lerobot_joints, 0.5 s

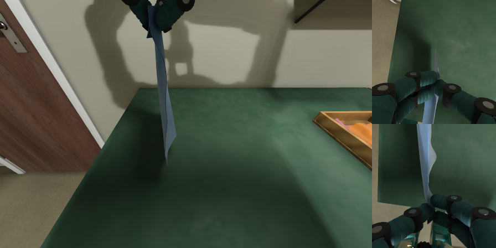R joints 102 31 -66 103 -80 98 -9, 353 26 274, 1 -3 -100, 23 -97 3, 0, tips 0 -9 143, 12 4 145, -12 5 144. L joints 99 33 -67 62 -88 100 -26, 554 70 275, 0 2 -100, 23 -97 -1, 0, tips 0 5 142, 12 -4 144, -12 -7 145. Torso joints 486. Base. Head 0 40. Camera 193 0 273, 76 0 -64, 0 -100 0
{"right_j1.pos": 101.7, "right_j2.pos": 31.4, "right_j3.pos": -66.3, "right_j4.pos": 103.3, "right_j5.pos": -80.4, "right_j6.pos": 97.6, "right_j7.pos": -9.0, "right_grip.pos": 0, "right_thumb_x.pos": 0.0, "right_thumb_y.pos": -9.0, "right_thumb_z.pos": 142.9, "right_index_x.pos": 11.5, "right_index_y.pos": 3.8, "right_index_z.pos": 144.6, "right_middle_x.pos": -11.5, "right_middle_y.pos": 4.6, "right_middle_z.pos": 144.4, "left_j1.pos": 99.4, "left_j2.pos": 32.6, "left_j3.pos": -67.1, "left_j4.pos": 62.0, "left_j5.pos": -88.3, "left_j6.pos": 99.7, "left_j7.pos": -26.4, "left_grip.pos": 0, "left_thumb_x.pos": 0.0, "left_thumb_y.pos": 5.4, "left_thumb_z.pos": 142.3, "left_index_x.pos": 11.5, "left_index_y.pos": -4.0, "left_index_z.pos": 143.6, "left_middle_x.pos": -11.5, "left_middle_y.pos": -7.1, "left_middle_z.pos": 144.8, "t1.pos": 486.4, "forward.pos": 0.0, "left.pos": 0.0, "turn_left.pos": 0.0, "pan.pos": 0.1, "tilt.pos": 40.1}

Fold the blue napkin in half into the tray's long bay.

{"right_j1.pos": 103.5, "right_j2.pos": 29.2, "right_j3.pos": -66.5, "right_j4.pos": 102.9, "right_j5.pos": -79.2, "right_j6.pos": 96.7, "right_j7.pos": 5.1, "right_grip.pos": 0, "right_thumb_x.pos": 0.0, "right_thumb_y.pos": 1.6, "right_thumb_z.pos": 137.9, "right_index_x.pos": 11.5, "right_index_y.pos": -4.9, "right_index_z.pos": 140.5, "right_middle_x.pos": -11.5, "right_middle_y.pos": -4.0, "right_middle_z.pos": 140.4, "left_j1.pos": 100.6, "left_j2.pos": 30.0, "left_j3.pos": -67.0, "left_j4.pos": 61.2, "left_j5.pos": -88.0, "left_j6.pos": 100.2, "left_j7.pos": -35.9, "left_grip.pos": 0, "left_thumb_x.pos": 0.0, "left_thumb_y.pos": -4.3, "left_thumb_z.pos": 137.3, "left_index_x.pos": 11.5, "left_index_y.pos": 1.4, "left_index_z.pos": 141.0, "left_middle_x.pos": -11.5, "left_middle_y.pos": 2.8, "left_middle_z.pos": 140.7, "t1.pos": 486.4, "forward.pos": 0.0, "left.pos": 0.2, "turn_left.pos": 0.0, "pan.pos": 0.0, "tilt.pos": 40.1}
